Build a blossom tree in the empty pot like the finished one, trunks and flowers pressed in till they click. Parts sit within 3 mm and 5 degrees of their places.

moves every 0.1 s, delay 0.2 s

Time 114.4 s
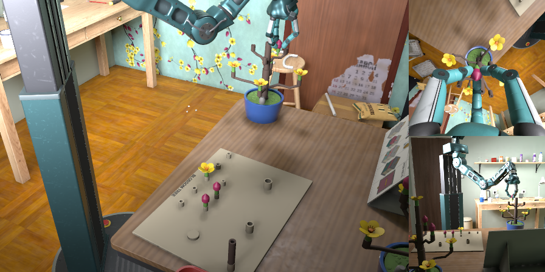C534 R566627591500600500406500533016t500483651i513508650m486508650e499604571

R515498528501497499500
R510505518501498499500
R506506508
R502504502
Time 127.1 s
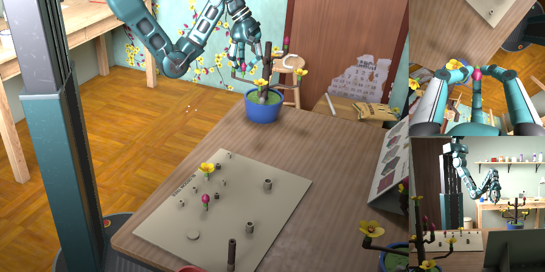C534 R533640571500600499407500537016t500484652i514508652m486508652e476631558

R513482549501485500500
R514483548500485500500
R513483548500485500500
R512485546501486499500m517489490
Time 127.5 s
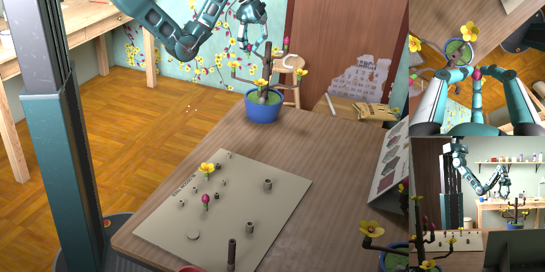C534 R539632592499600499401500514016t500484652i514508652m486508652e483622570

R511488542501488499500m517489490
R509493532501490500500m517489490
R506498521501493500500m517489490
R503501511m517489490
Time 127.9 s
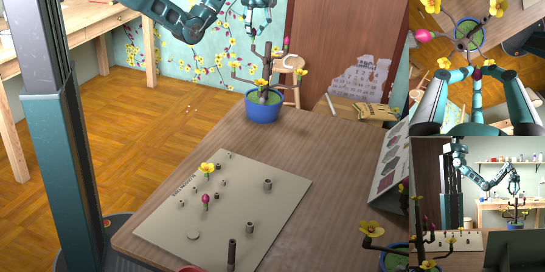C534 R544627610500600499400500496016t500484652i514508652m486508652e487613579

R501502503m517489490
R500502499m517488490
R500502499m517488490
Rm517488490
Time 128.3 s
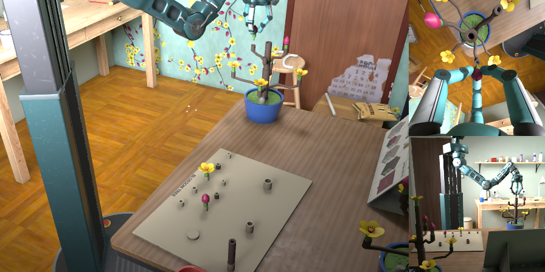C534 R544628613500600500400500493016t500484652i514508652m486508652e487612580

Rm517488489
Rm517488489
Rm517488489
Rm517488489
Rm517488489
Rm517488489
R499501500m517488489
R499503500m517488489
R500505500m517488489
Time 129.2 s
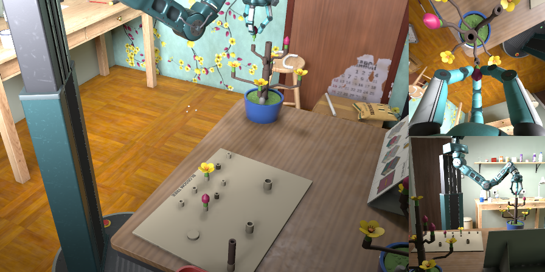C534 R544628613500600500400500493016t500484652i514508652m486508652e487612580

R500506500m517488489
R500506500m517488489
R500505500m517488490
R500505500m517488490
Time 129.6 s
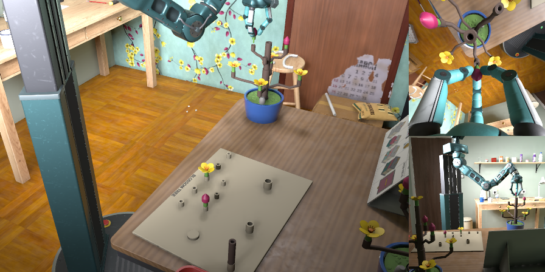C534 R544631613500600500400500493016t500484652i514508652m486508652e486613579

R500505499m517488489
R500506499m517488489
R500505500m517488489
R500505500m517488489
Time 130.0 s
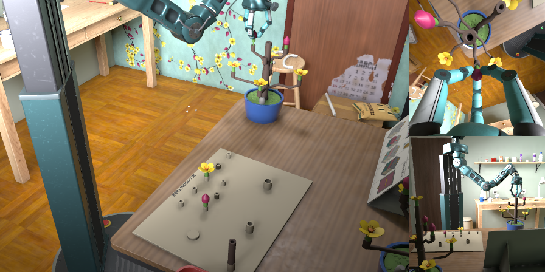C534 R544633613500600500400500493016t500484652i514508652m486508652e485615578

R500505500m517488489
R500506500m517488489
R500506500m517488489
R500508500m517488490
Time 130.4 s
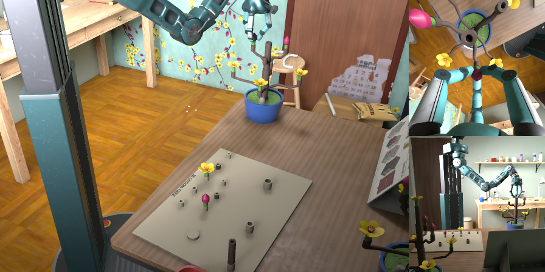C534 R544635613500600500400500493016t500484652i514508652m486508652e485615578

R500510500m516488490
R501500500i481489488m516488490
Rm516488490
Rm516488489
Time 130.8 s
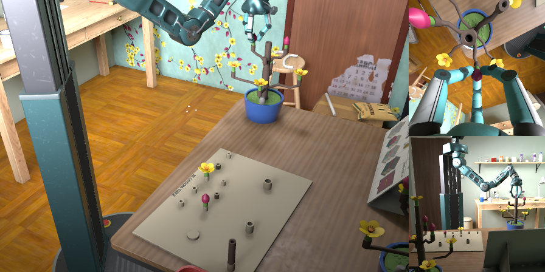C534 R544635613500600500400500493016t500484652i514508652m486508652e485616578

Rm517488489
Rm517488489
Rm516488489
Rm516488489
